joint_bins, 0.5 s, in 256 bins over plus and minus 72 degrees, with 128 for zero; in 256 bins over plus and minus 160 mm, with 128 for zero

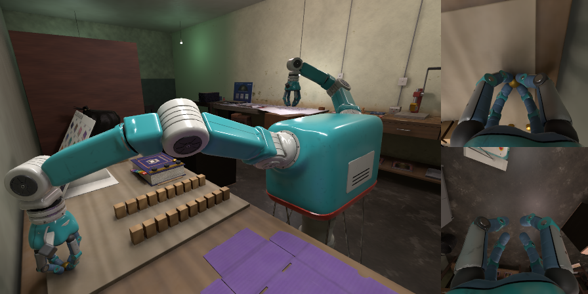R joints 110 76 -61 101 121 -115 86, 389 -292 274, 0 -1 -100, 89 -46 0, 28, tips 0 -21 123, 21 0 123, 0 21 124, -21 0 123. L joints 53 121 -101 58 -39 70 70, 136 824 25, 1 -1 -100, -68 74 -1, 13, tips 0 12 123, 12 0 123, 0 -14 123, -14 0 123. Torso joints 328. Base. Camera -369 755 410, 78 -56 -30, -59 -81 -1

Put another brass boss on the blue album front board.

128 128 128 128 128 128 128 57 128 128 128 128 128 128 128 128 128 128 128 128 138 134 139 135 111 138 121 0 128 128 128 128 128 128 128 128 128 128 128 128 128 128 128 128
